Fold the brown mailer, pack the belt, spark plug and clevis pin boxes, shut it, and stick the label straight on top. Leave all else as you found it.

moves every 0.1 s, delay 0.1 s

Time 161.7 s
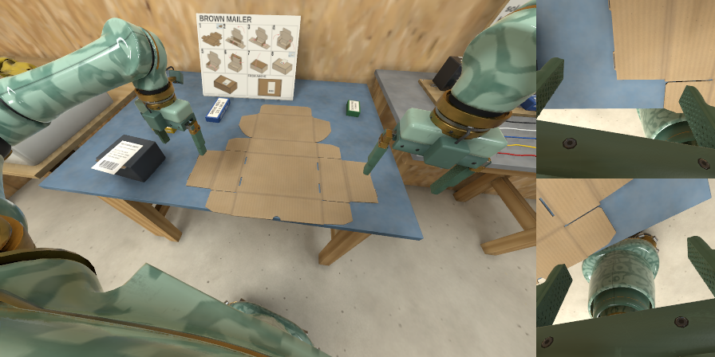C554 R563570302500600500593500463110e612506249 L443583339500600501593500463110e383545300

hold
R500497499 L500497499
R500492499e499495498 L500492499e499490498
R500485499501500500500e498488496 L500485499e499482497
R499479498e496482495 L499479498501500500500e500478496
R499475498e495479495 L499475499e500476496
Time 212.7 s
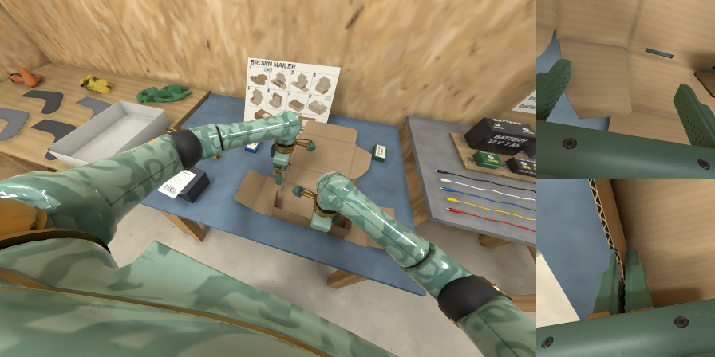C554 R538642306500600500533500595003e587593253 L513634358500600499471499404098e449571323

hold
hold
L498490504499502496460
L493482509497503491460
L481484513495502487460
L472492514495501486460
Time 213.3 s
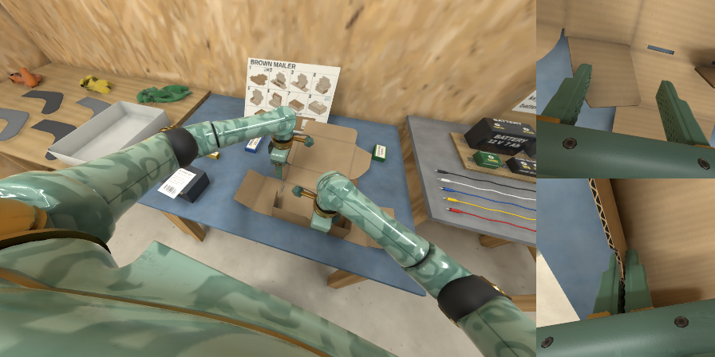C554 R538642306500600500533500595003e587593253 L512632359504600498469500405062e446570324

L471501513495500485463
L478509510495500485500
L491519506495500487500
L504525501496499489500
L514519497497499492500
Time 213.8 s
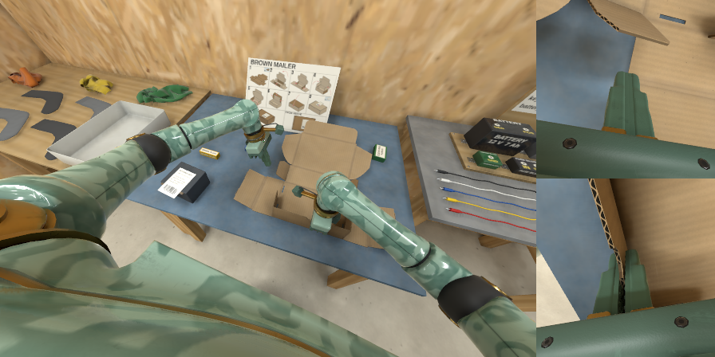C554 R538642306500600500533500595003e588593253 L500633366533594488468499405000e431574321

L517509496499500495500
L517500495
L516494495
L519491493501500503500
L523493492502500507500
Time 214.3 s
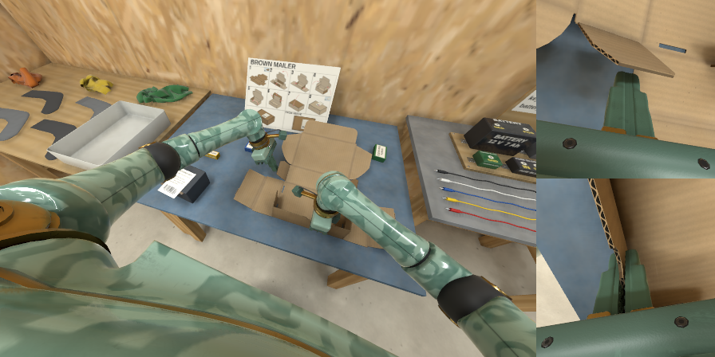C554 R538642306500600500533500595003e587593254 L508637364541590486468500405000e435578319

L526498491503500509500
L527503491503500509500
L524509492503500508500
L522514493503500508500
L519517494502500505500
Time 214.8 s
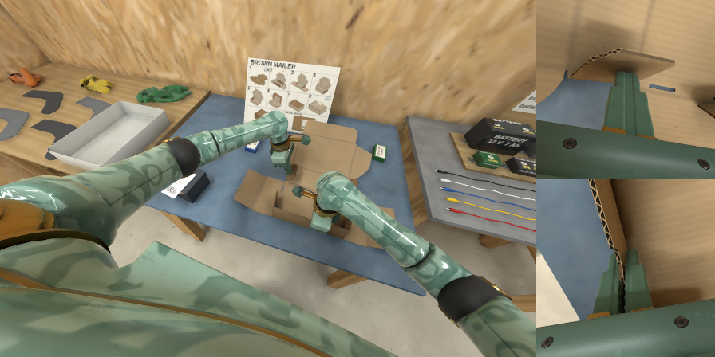C554 R538642306500600500533500594003e587593254 L521637359527596490468499405000e449576321

L515518495
L508516496
L503511499
L501508498
L499502499500500500500
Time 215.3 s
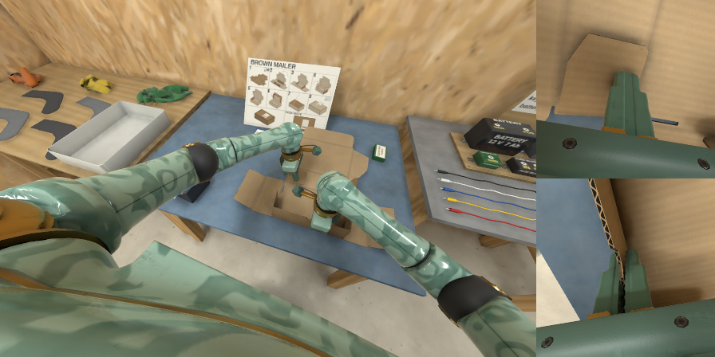C554 R538642306500600500533500595003e588593253 L528645357523597492468499405000e459577318

L495490500500500502500
L489478503501500504500
L481471507502500506500e483484512
L475469509502500508500
L473467509503500509500
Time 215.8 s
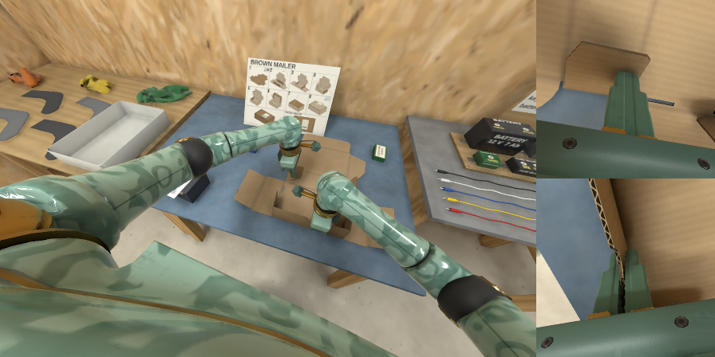C554 R538642306500600500533500595003e587593254 L523638358517598494468500405000e454574321

L475466509503500510540
L487472507502500510540
L501480504502500508540
L505489502501500504530
L502496500
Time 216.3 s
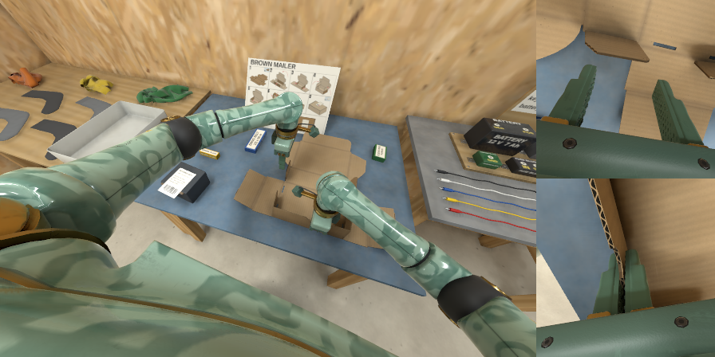C554 R538642306500600500533500595003e587593253 L514622362501600500468500405059e451565326

hold
hold
L503517506500500501520
L506533510
L506540507
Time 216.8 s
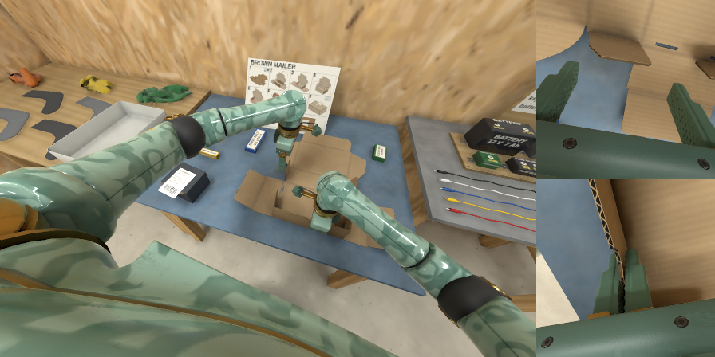C554 R538642306500600501533500595003e588593254 L515624363500600499468499405090e454565326

L502538502501501499500
L500527499
L500512498
L500503496
L498499495
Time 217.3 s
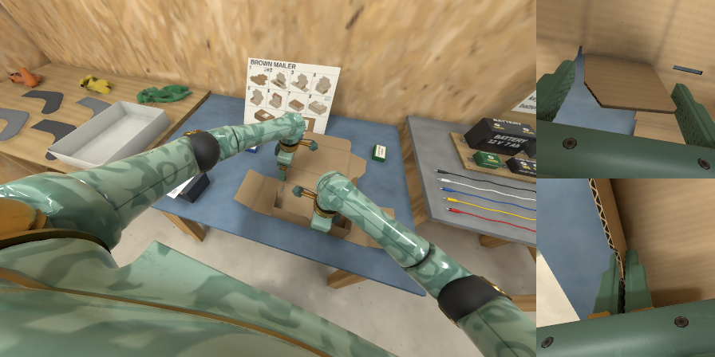C554 R538642306500600500533500594003e587593253 L517640364500600499468499405090e460571321

L497495494
L498491494500500500497
L497489493
L496488490
L495488488
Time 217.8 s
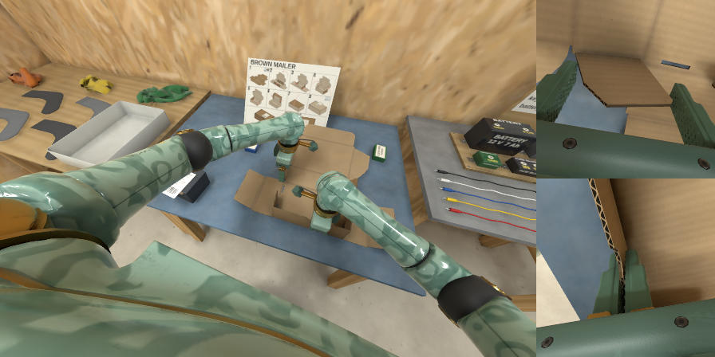C554 R538642306500600500533500595003e587593253 L515637361500600500468500405088e455571323

L495489486
L495490485
L495492484498500501497
L495493483
L495495483499500500500
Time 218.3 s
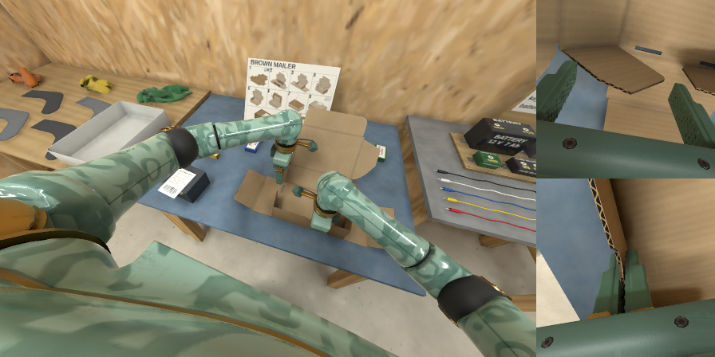C554 R538642306499600500533500595003e587593253 L513631354500600500468500405088e447570324

L497498489
L499500496
hold
hold
hold
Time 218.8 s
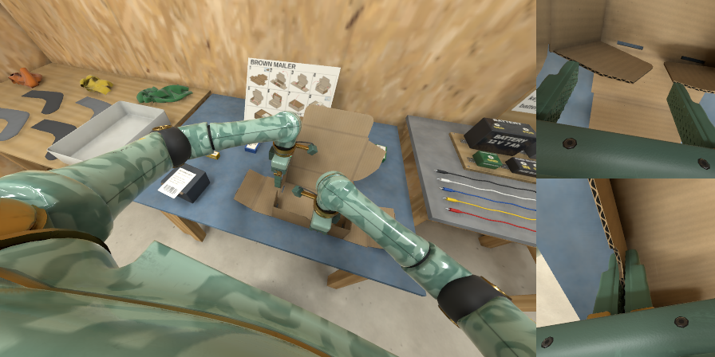C554 R538642306499600500533500595003e587593253 L511629350500600500468500405085e443570324

hold
L500500491499500500503
L500499482
L498501479
L497503479
L495505481
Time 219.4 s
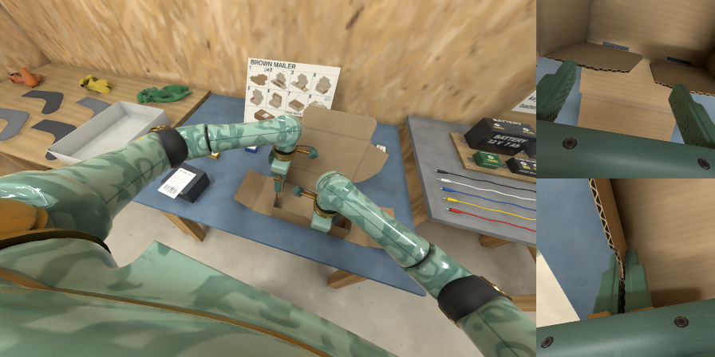C554 R538642306499600500533500595003e587593253 L511629345500600500468500405088e441570324

L495506486
L497505491
L498505495499500501493
L498505497
L498506498499500500497
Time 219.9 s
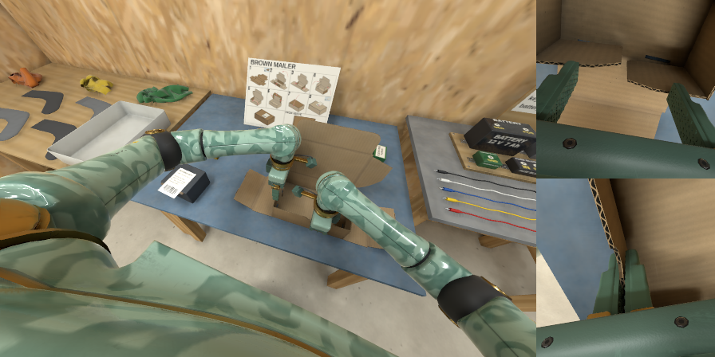C554 R538642306499600500533500594003e587593254 L509630338500600500468500405081e438572323

hold
L499506499
L499505499503500500500
L500505499505500499500
hold
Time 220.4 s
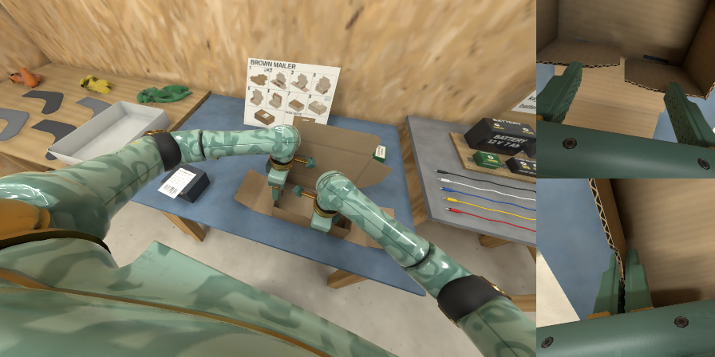C554 R538642307499600500533500594003e587593254 L509631338501600501468501405078e438572323

L499506499
hold
hold
L499507498499500500500
L499507498498500501496
L499507498
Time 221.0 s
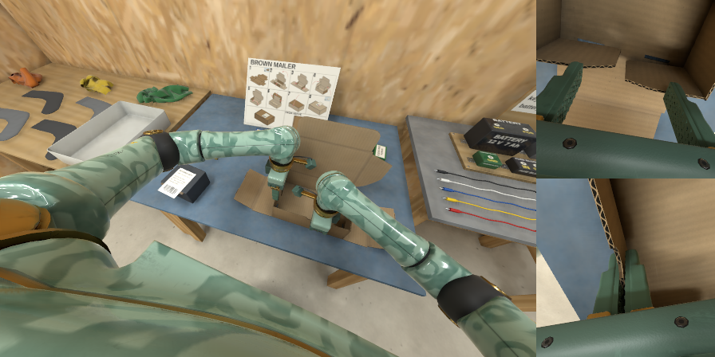C554 R538642307499600500533500594003e587593254 L509630338501600502468502405077e437572323

hold
hold
R501501500500501500537
R500495500500500500500
R499476500
R501458500500501500500
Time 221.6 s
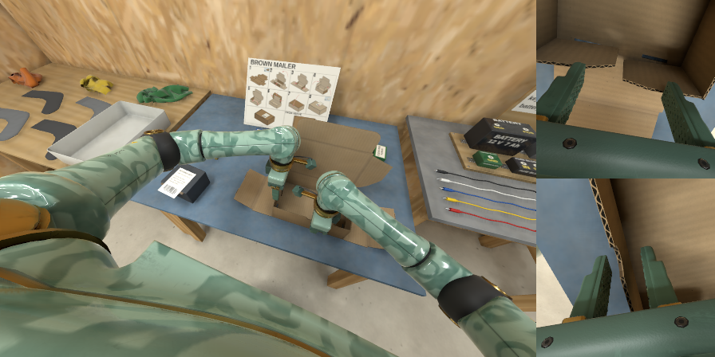C554 R538641306499600500533500595040e588592254 L509630337501600501468501405074e437572323

R510461500500506500500
R520473500499511501500
R526486501499515502500
R529494501499517503500
R530497500499518503500
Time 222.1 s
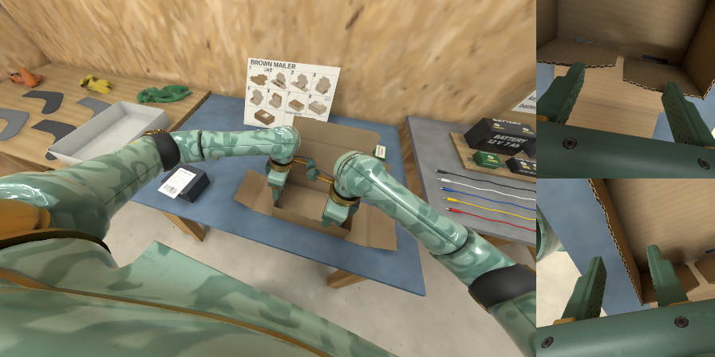C554 R545625307498600501547500588040e597583257 L509631337501600501468501405074e437572323

R530497500500518503500e517499483
R529498501500518503500
R529498501500518503500
R530499500499518502500
R530500500499517502460
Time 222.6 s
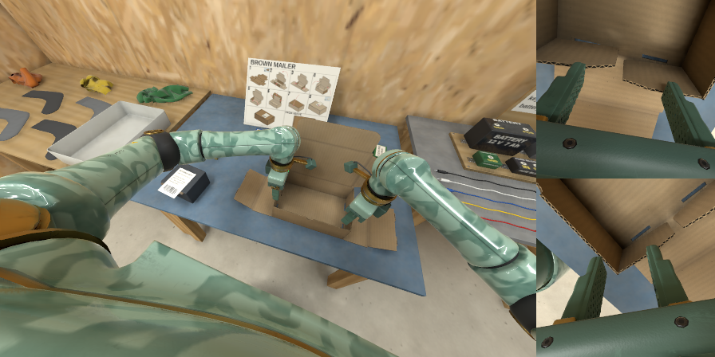C554 R561623307492600502574505567040e607581248 L509630337501600501468501405074e437572323

R529501500499517503500
R529503499499518504500
R528504498499518504500
R529506497498518504500e508501484
R529506498498517504500
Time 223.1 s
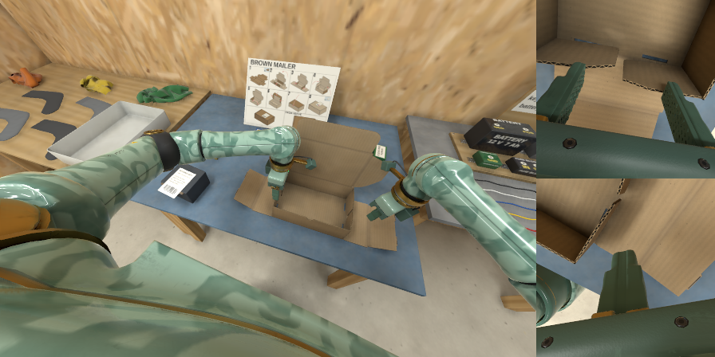C554 R578624306487599504592511538000e615579239 L509630337501600501468501405074e437572323

R528507498498517504500
R528506498498517504500
R529507498498517504500
R529507498498518504500
R528506498498518504500
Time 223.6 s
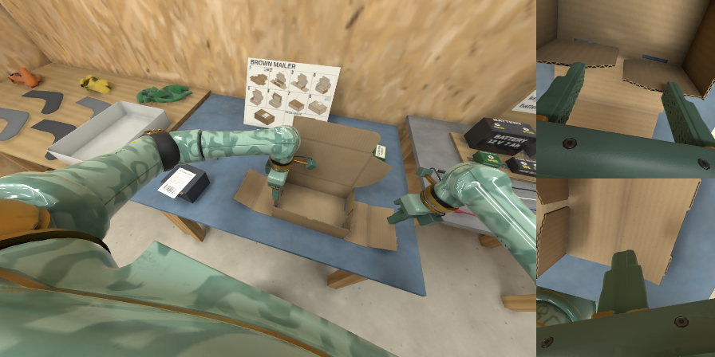C554 R594628305480598505598520506000e618578231 L509630337501600501468501405074e437572323

R528506498498517504500
R528509498498516504500
R523519499498514503500
R515529500499511502500
R505535501500506501500
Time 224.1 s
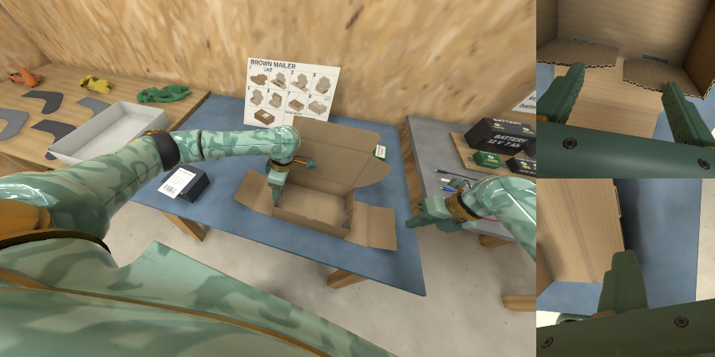C554 R609634304475596508593527474000e620578227 L509630337500600501468501405074e437572323

R499535502500502500500
R497522501
hold
hold
hold
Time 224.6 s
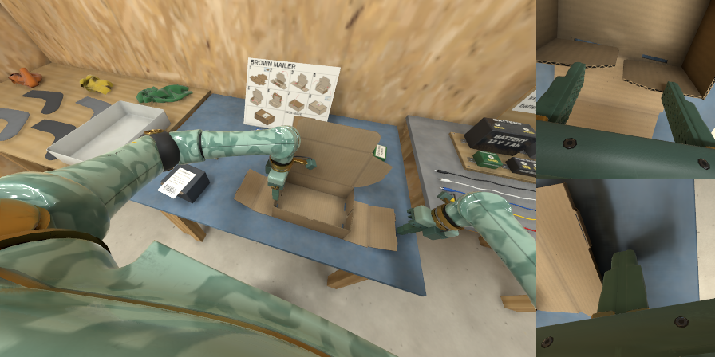C554 R610647304474596509591528469000e616583228 L509630337501600501468501405074e437572323

R495501502
R491502503
R492501503
R495499502
R496493502
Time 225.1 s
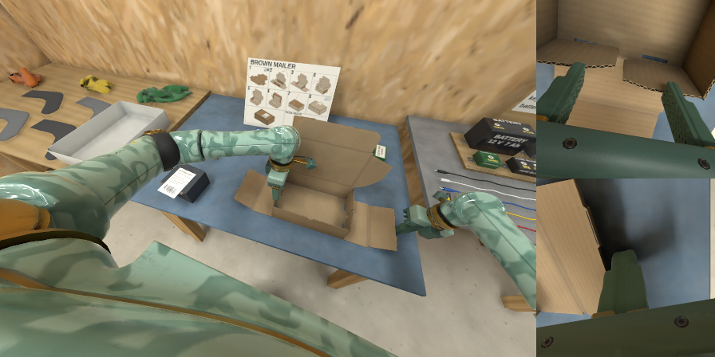C554 R607647305474596509591527469000e616584229 L509630337501600501468501405074e437572323

R494487502
R491483503
R487482505499500499500
R483483507499500498500e498499507
R480484507500500498500
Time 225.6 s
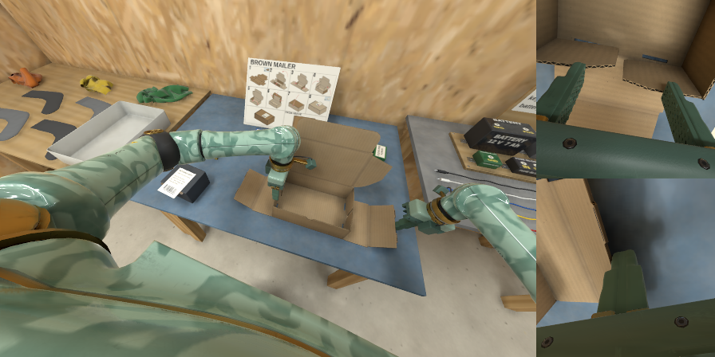C554 R603640306475597509591526469000e617581229 L509630337500600501468501405074e437572323

R477485508502501498500
R477487508504501498500
R485492506
R494498502501500500500
hold
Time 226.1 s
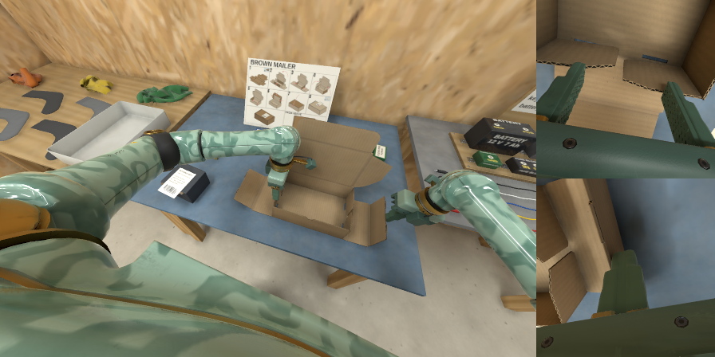C554 R593633310479597512592523469000e616581232 L509630337501600501468501405074e437572323

hold
R494500502504501503514
R489500504508501506540
R487498504510502506500
R487496504510503505526
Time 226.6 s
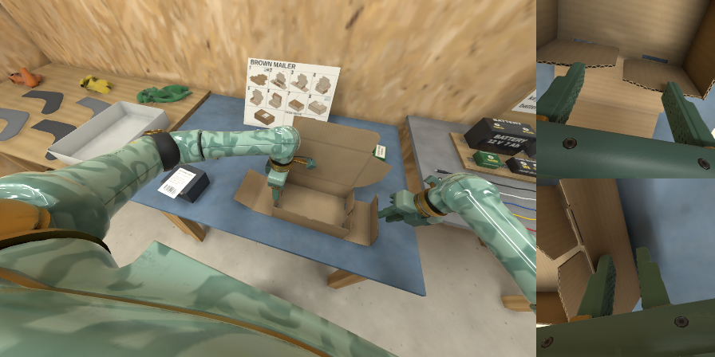C554 R590633311476595519591529469037e616583229 L509630337501600501468501405074e437572323

R486495505510503504500
R484495506510503504513
R482497506511504503500
R481499507511504501503
R480499508510504500500
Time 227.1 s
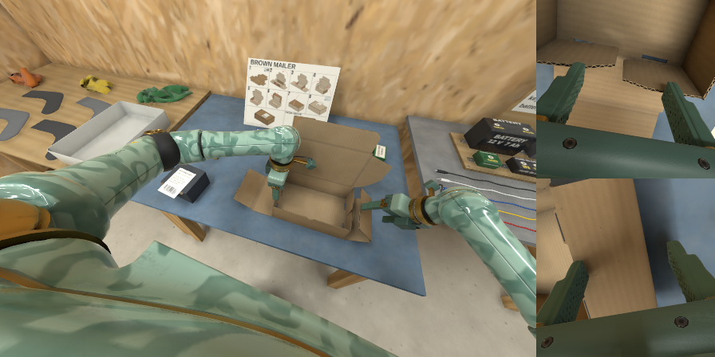C554 R583631313471588537586541470075e614587222 L509630337500600501468501405074e437572323

R480499509509504500496
R479502510508504499500
R477504510507504498493
R477503510507504495500
R479503510506504492491
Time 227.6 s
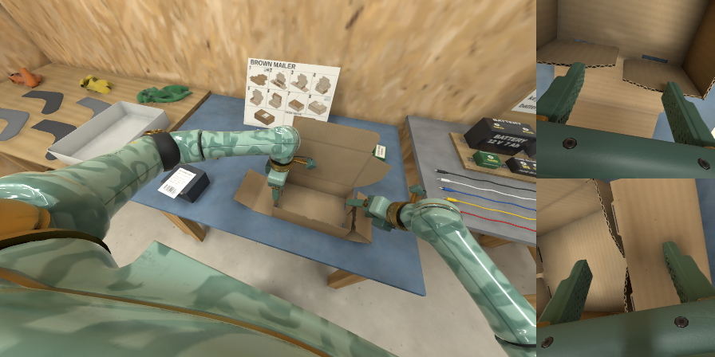C554 R571631318476580555585545471068e607595220 L509630337500600501468501405074e437572323

R486508507502503490500
R495513504499501488492
R501516503496500487500
R503516502495500485494
R505515502495500485500
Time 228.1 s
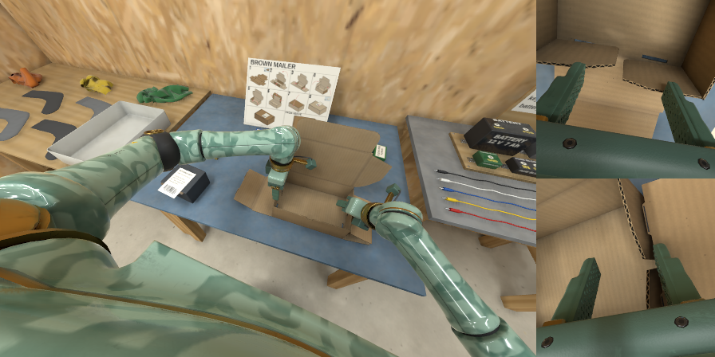C554 R566636321495581558591527469052e598601224 L509630337501600501468501405074e437572323

R505515501495500486492
R505512500495501488500
R506509499496501490491
R506506499
R505503499
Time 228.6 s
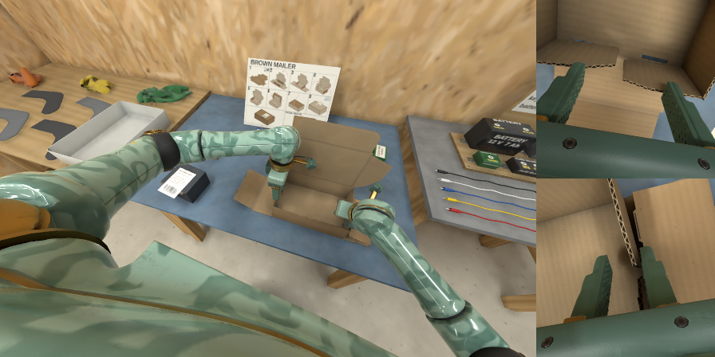C554 R568643321516585551595502468028e593603229 L509630337501600501468501405074e438572323

hold
hold
R504501499499500499492
R504502499
R501501500500500500493
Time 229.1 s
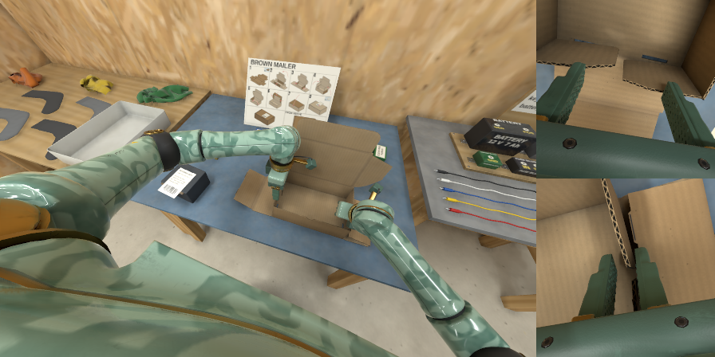C554 R569643321517585550595500468019e593603229 L509630337501600501468501405074e438572323

hold
hold
R499500501500500500488
hold
hold
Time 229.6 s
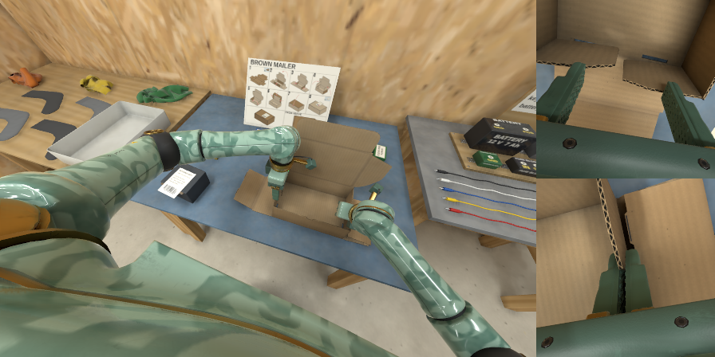C554 R569644321517585550595500468003e593603229 L509630337501600501468501405074e438572323

hold
R500498500499500501514
R500494500498500502520
R500483499494499506500
R501473497490499510508
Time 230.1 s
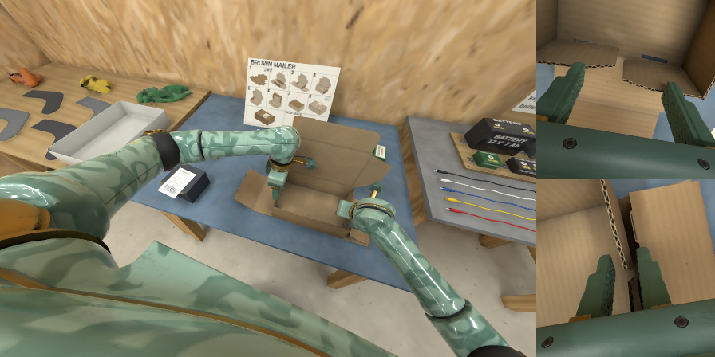C554 R569642321517585550595500468022e593602230 L509630337501600501468501405074e438572323

R505467495488499512500
R509466494488499513520
R512473494491499512500
R513482493494498510500
R513487493495498509500
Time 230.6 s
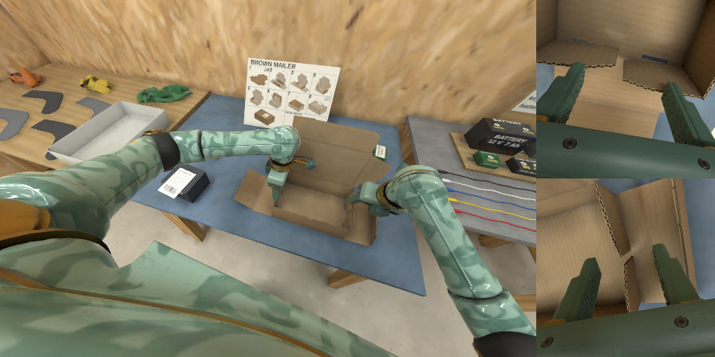C554 R573626318497594533594514468050e598597235 L509630337501600501468501405074e438572323

R514488493495499509530
R519490491494498512500
R523492490494497515525
R518494493495497516500
R510497496496497514500
